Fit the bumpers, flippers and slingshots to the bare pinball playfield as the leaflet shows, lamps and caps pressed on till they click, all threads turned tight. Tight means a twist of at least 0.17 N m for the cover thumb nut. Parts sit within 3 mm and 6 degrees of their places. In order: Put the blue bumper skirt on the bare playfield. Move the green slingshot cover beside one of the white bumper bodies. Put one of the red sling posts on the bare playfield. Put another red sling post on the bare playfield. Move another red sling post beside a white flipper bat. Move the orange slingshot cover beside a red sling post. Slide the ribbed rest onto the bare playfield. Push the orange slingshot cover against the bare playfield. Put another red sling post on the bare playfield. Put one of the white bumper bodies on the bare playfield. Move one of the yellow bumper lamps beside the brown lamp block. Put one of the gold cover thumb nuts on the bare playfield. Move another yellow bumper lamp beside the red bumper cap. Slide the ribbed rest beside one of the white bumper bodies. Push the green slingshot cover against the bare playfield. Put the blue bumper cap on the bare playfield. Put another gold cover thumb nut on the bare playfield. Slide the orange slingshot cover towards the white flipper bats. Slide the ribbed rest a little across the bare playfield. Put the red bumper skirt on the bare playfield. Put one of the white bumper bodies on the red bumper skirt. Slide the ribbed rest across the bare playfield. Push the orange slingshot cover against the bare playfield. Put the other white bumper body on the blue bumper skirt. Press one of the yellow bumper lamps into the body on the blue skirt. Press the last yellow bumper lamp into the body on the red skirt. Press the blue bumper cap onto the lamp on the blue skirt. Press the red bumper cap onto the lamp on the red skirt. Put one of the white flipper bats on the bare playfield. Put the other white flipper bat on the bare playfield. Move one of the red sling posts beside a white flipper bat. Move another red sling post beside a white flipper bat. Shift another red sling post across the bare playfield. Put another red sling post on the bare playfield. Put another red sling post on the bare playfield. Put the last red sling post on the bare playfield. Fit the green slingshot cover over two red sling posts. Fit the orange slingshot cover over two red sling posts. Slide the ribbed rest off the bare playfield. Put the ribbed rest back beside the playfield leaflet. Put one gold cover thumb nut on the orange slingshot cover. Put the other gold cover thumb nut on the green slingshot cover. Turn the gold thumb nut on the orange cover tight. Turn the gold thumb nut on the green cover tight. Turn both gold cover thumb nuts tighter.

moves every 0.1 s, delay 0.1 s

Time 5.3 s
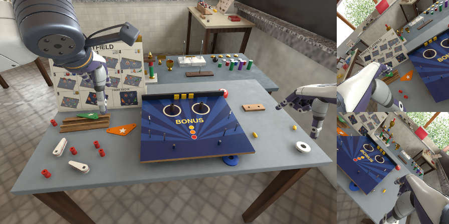C542 R590582333500600500470500595072t515488623i515606624m506544575r490541566l479539560e635577250 L459563338500600500520500402096t515512623i521394624m504394625r487393622l472396602e388533284 E487542

B490429520
B488427520
B487425521
B486424521
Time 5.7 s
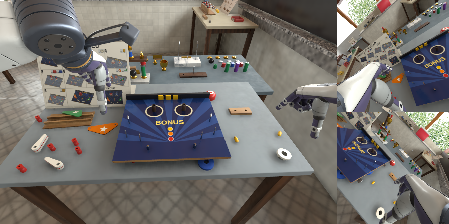C542 R591582333500600500470500595072t515488623i515606624m506544575r490541566l479539560e635577251 L459563338500600500520500402096t515512623i521394624m504394625r487393622l472396602e388533285 E487542

B485424521
B483424521
B482424522
B481425522
